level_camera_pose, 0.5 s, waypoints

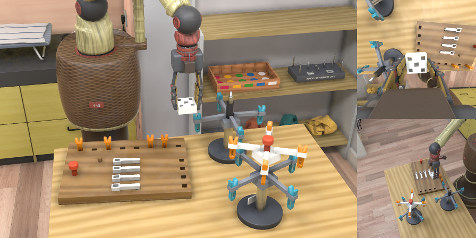R 23 789 1335, -1 100 0, -98 -1 -18, 58. Camera 1059, 0 54 84, 100 0 0
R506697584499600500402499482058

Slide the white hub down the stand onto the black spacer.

R547690599500600500402500480052
